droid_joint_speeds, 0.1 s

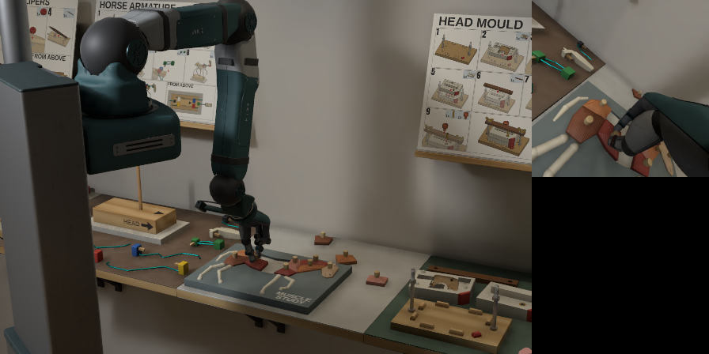R joints -23 82 110 -51 2, 445 179 44, 2 3 -100, 93 37 3, 2, tips 15 34 124, 16 58 126, 7 44 69. Torso joints 968. Camera -473 -1338 820, 50 80 -31, 84 -54 -2

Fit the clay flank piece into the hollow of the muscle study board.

[0.00, 0.00, 0.02, -0.02, 0.00, 1.00, 0.000, 0.000, 0.000, 0.000, 0.000, 0.000, 0.000, 0.000, 0.000, 0.000]
